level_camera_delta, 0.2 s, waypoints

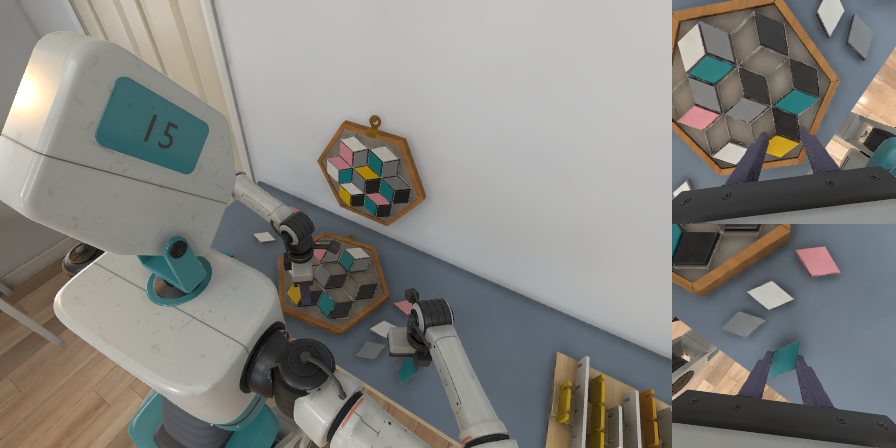R 181 794 279, 0 100 1, 100 0 -1, 43. L -83 771 480, 1 100 0, 13 0 -99, 58. Base. Camera 834, 0 72 69, 100 0 0

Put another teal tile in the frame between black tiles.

R488471523499491499491 L460484521499506501500 B500500500
